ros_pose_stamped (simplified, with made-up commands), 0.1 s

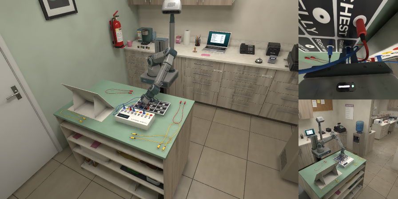R 593 120 47, 20 -61 -76, 95 30 1, 12. Base. Camera 1626 830 996, -70 -41 -58, -47 88 -6
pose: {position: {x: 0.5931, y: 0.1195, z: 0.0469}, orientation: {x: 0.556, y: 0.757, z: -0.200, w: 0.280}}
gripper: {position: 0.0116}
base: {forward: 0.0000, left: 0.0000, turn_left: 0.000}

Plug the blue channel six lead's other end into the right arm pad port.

pose: {position: {x: 0.5921, y: 0.1194, z: 0.0487}, orientation: {x: 0.558, y: 0.755, z: -0.200, w: 0.278}}
gripper: {position: 0.0000}
base: {forward: 0.0000, left: 0.0000, turn_left: 0.001}
